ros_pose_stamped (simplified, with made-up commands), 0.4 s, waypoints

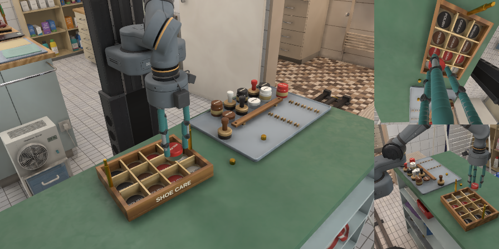R 572 -238 140, -1 1 -100, -58 -81 0, 49. Base. Camera 1102 -609 602, -66 53 -53, 65 76 -5
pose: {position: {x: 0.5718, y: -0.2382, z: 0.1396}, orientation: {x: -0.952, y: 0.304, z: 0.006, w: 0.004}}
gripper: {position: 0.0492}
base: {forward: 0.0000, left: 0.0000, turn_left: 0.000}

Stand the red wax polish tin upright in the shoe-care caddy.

pose: {position: {x: 0.5730, y: -0.2408, z: 0.0890}, orientation: {x: -0.953, y: 0.304, z: -0.001, w: 0.003}}
gripper: {position: 0.0438}
base: {forward: 0.0000, left: 0.0002, turn_left: 0.000}
